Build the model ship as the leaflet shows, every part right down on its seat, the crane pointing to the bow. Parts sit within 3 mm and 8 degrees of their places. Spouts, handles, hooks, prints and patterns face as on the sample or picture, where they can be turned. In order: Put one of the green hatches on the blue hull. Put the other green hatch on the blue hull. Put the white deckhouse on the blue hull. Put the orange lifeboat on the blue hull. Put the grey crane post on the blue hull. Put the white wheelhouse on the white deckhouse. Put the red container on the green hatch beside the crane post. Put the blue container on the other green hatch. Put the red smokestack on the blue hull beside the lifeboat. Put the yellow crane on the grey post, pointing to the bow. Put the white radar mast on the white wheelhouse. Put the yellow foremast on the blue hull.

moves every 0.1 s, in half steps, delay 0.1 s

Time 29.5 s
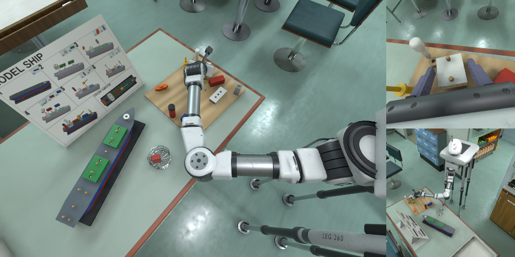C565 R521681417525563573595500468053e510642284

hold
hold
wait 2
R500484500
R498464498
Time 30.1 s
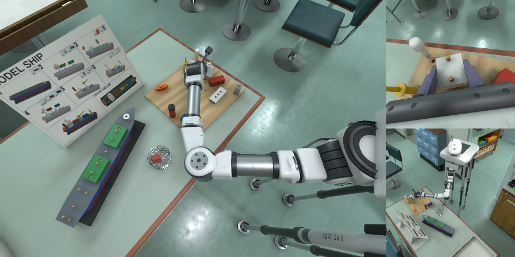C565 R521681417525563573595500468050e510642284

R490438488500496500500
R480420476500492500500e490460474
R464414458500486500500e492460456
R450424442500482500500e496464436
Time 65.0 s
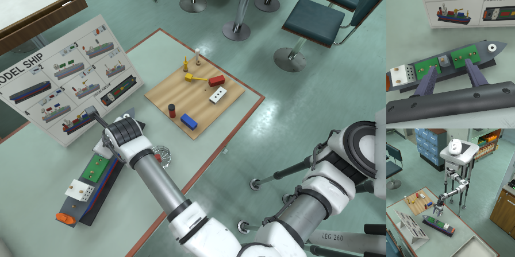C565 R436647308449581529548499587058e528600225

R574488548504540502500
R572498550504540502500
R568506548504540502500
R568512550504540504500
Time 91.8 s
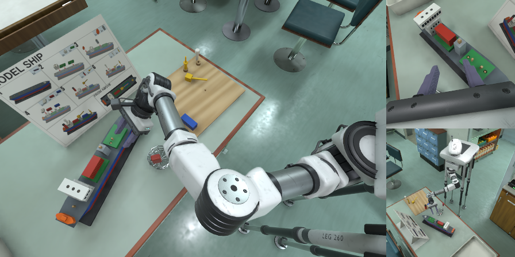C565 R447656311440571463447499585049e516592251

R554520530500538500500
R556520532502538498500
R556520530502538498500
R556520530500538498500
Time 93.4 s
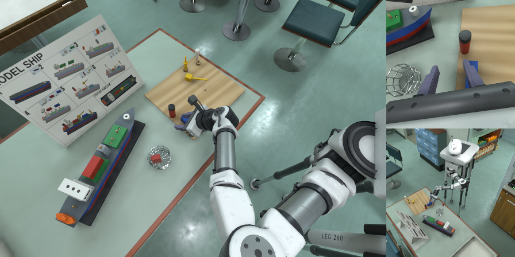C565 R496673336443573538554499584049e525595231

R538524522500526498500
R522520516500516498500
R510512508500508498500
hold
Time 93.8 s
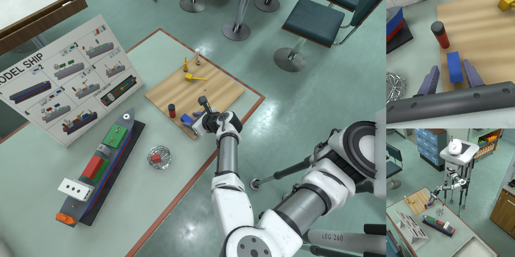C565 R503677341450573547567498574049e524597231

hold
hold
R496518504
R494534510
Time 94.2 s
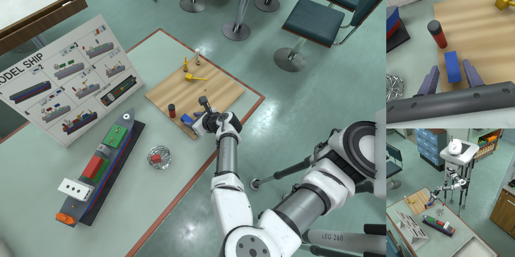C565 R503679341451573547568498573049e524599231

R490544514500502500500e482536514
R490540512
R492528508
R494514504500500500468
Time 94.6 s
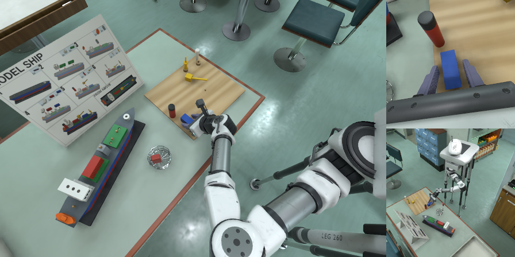C565 R501686343451573548568498573049e521605234

R496506502
hold
hold
hold
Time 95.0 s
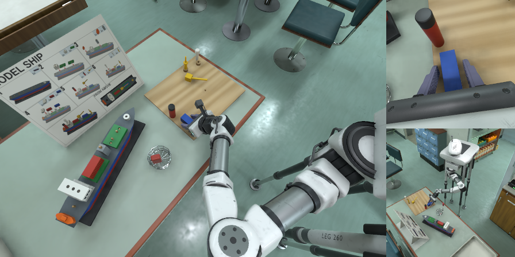C565 R501687344451573548568498573035e520607234

hold
hold
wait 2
R500484500
R498464500500498500500
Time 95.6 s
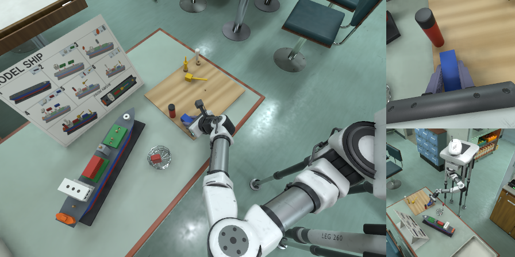C565 R501687344451573547568498573028e520606234

R490438498500494500500e512442502
R480418494500488500500
R468414490500476500500e514460494
R456424486500466500500e506480500
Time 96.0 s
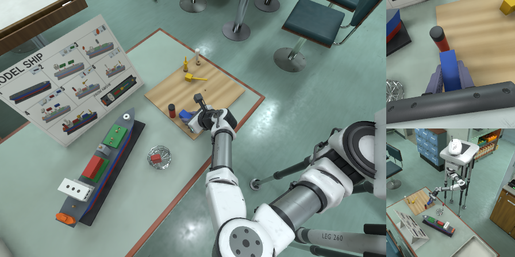C565 R498673343448574544564498577028e523595234

R448442484500462500500
R446456484500462502500
R448470484500462502500
R448478482500462500500e492472534
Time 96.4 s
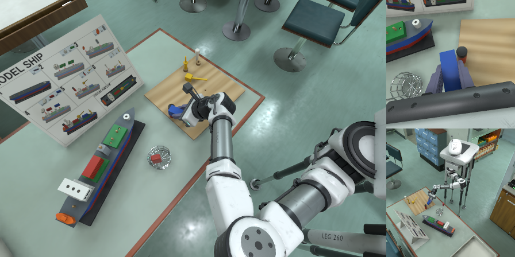C565 R487662339439574529541498591028e522592237

R450484482500462500500e492470538
R450486482500462502500e488484536
R450492482500462502500e484498536
R450496482500462500500
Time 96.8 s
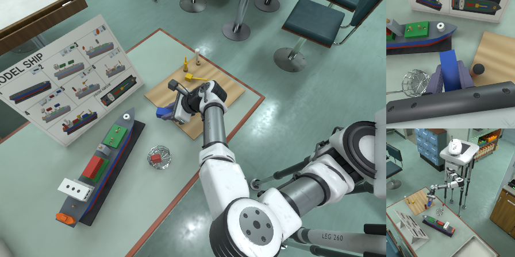C565 R476659336433574510514499599028e520588245

R452498482500462500500
R452500480500462500500
R452502480500462500500
R454502482500462500500
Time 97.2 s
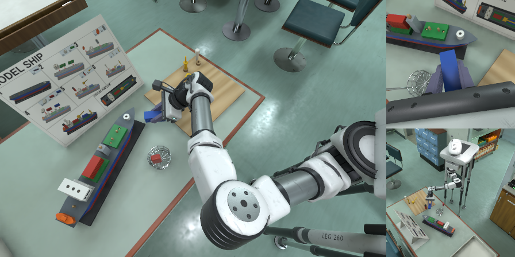C565 R466659331433574491486499599028e516590252

R454502482500462500500
R454502482500462500500
R454502482498462502500
R454502482498462502500
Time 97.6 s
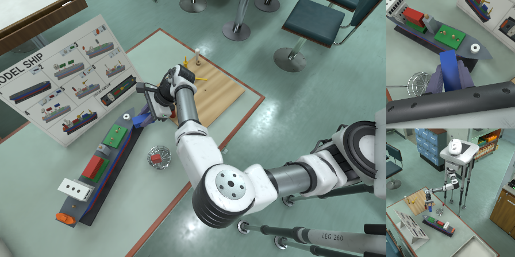C565 R456659328439574473459499591028e513593260

R456502482500462500500
R456502482502462500500
R456502484500464500500
R458502484500464500500
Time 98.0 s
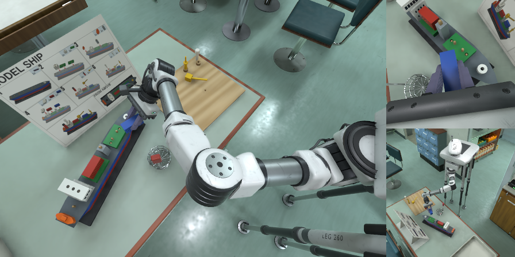C565 R446660324449574457435499576028e510597270

R458502484500462500500
R458502484500462500500
R458504484500462500500
R458504484498464502500
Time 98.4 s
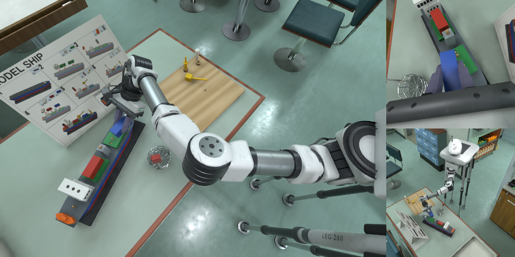C565 R437661320464575444416500555028e508603281

R466508488498470502500
R474510492500478500500
R486516494500486500500
R496518496
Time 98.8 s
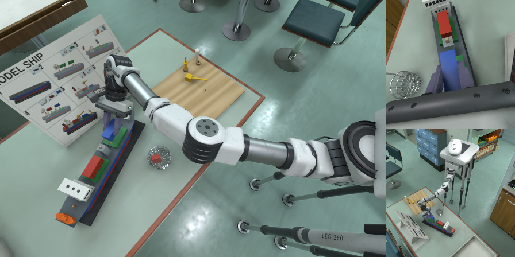C565 R430663318476575438407501537028e508609293

R500514500
hold
hold
hold
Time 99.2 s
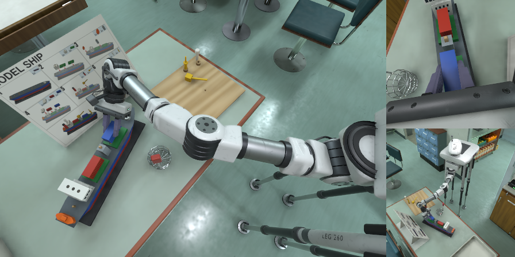C565 R430665318477574437407501536028e508610293

R500502500
R498506500
R498510500
R500510500
R500510500
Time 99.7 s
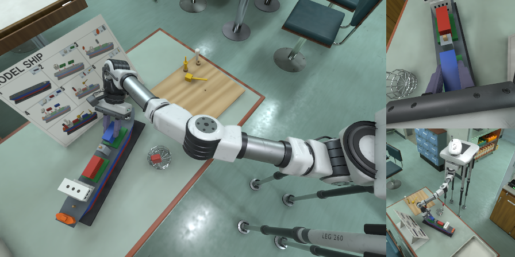C565 R430667318477574437407501536028e508611293

R500510500
R500512500
R500510500
R500512500
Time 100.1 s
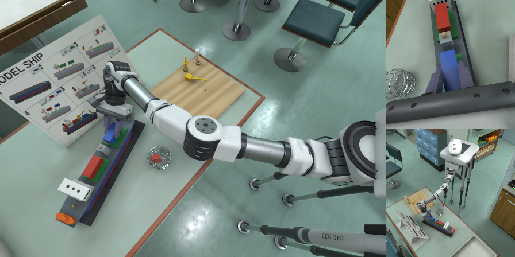C565 R430669318477574437407501536028e508612293

R498514500
R498516500
R498518498
R498518498
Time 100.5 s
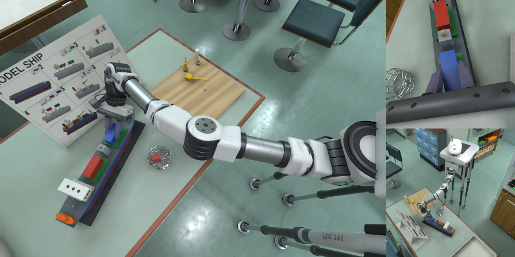C565 R430670318477574437407500536028e508613293

R498520498
R498522498
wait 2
R498512498500500500514
R500502500
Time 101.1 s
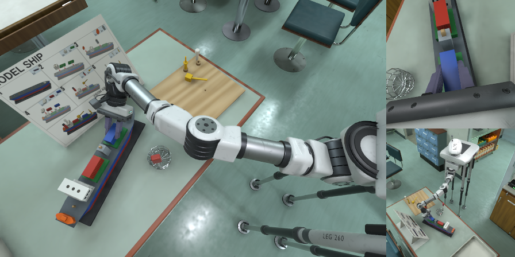C565 R430670318476574437407500536028e508613294

hold
R500500500
hold
hold
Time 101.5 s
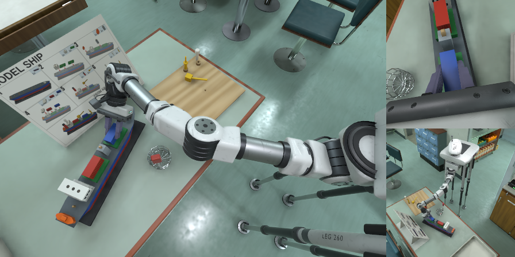C565 R430670318477574437407500536028e508613293

hold
hold
hold
R502486506
R506466514500502500506
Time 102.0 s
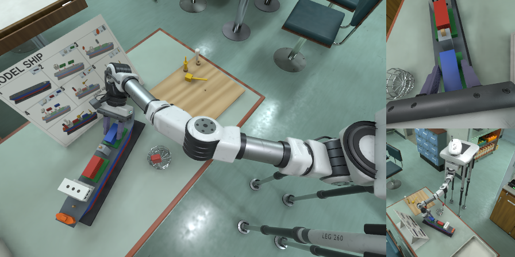C565 R430670318477574437407500535042e508612293

R514440528500504500500
R524426536500510500500
R538428542500520500500
R548444542498530500500
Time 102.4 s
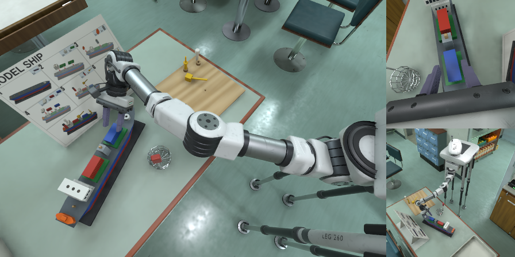C565 R433659323474574438408500539042e509606294

R550472536498536502500
R548496526498540502500
R546510520498540500500
R546514520498538500500
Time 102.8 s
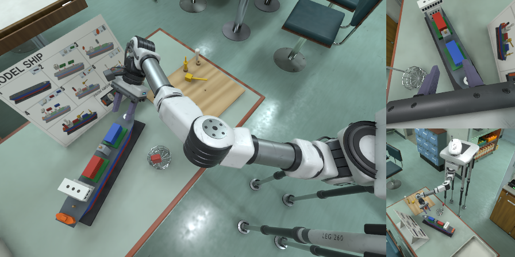C565 R444652331456573447423500564048e510596281

R548516522498538502500
R548514522498540502500
R548514522498540502500
R548514522498538502500
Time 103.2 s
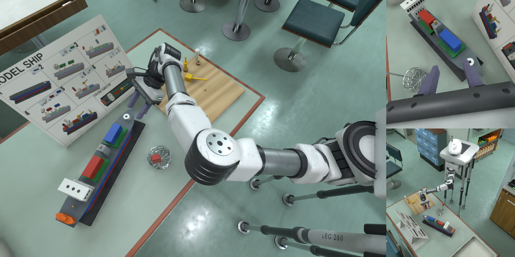C565 R455655336441571461445500583048e511592273

R548514522498538502500
R550514522500540500500
R552514524500540500500e502512462
R552514524500538502500e498524462
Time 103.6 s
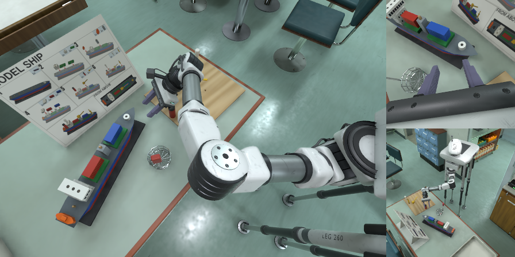C565 R464657340432570477467500594048e512590267

R550514522500538502500e502516466
R550514522500540502500
R552514524500540502500
R552514524500538502500
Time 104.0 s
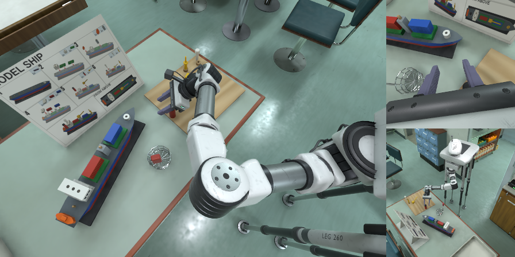C565 R475660345427569498496499600048e513593260

R550518524500538502500
R544520520500534502500
R530522516500526500500
R514522512500516500500
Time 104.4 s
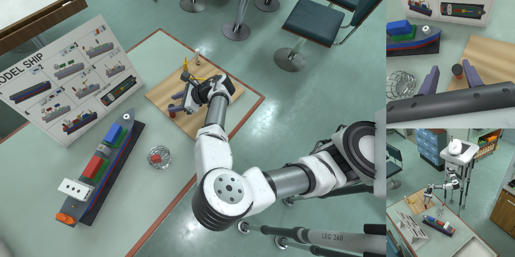C565 R486664350428567519525499597048e514595255

R504514506500508500500
hold
R500500500
hold
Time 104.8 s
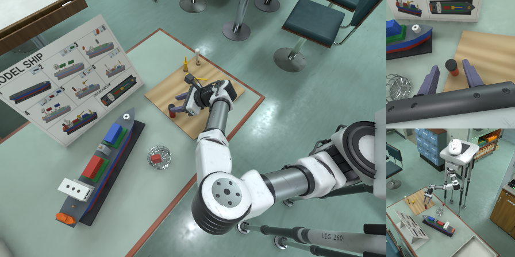C565 R487666351430567523530499595048e514596254

R498504500
R488522502
R478540504
R474550506e490528512
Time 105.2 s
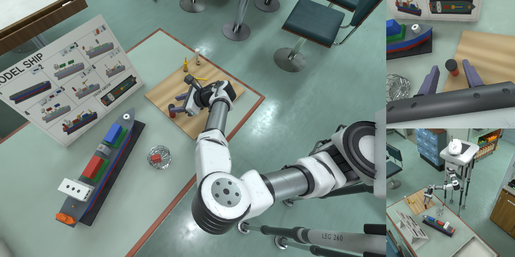C565 R486669351430567523530499595048e513599255

R476550506
R486534506
R492516502500500500466
R498506500
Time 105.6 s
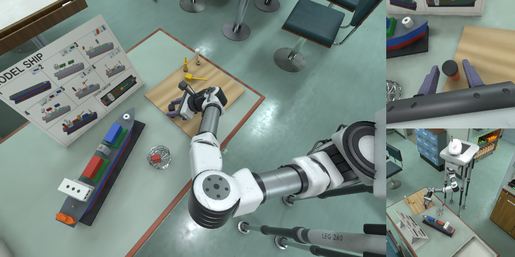C565 R482678353430567523530499595048e511603257

hold
R500502500
hold
hold
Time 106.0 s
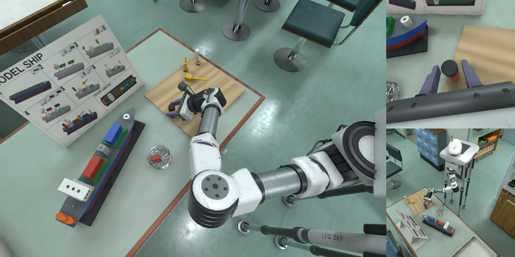C565 R482678353430567523530499595030e511604257

hold
hold
hold
R500484500
R498464498
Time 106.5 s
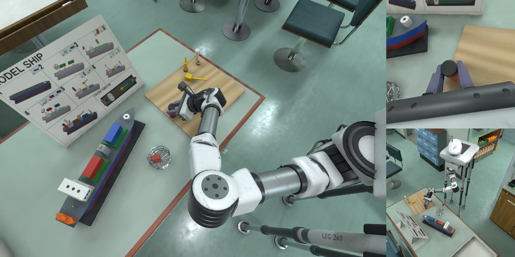C565 R482677353430567523530499595027e511603257

R490436488500494500500e512458484
R480416474500488500500e520442478
R464412456500482500500e526446468
R450420440500474500500e520484456
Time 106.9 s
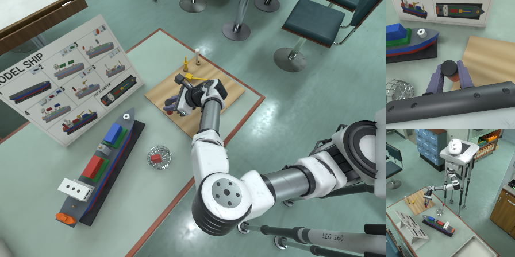C565 R477662347428567518523499597027e515593252

R438434426500468500500e516500456
R432448416500464500500e516494466
R428460412500462502500e518482472
R428466410500460502500
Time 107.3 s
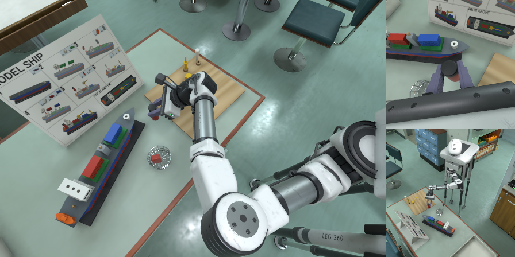C565 R463650331426567499498499600027e519591244

R428472410500460500500
R428474408500460500500
R428474408500460500500
R430474408500460502500
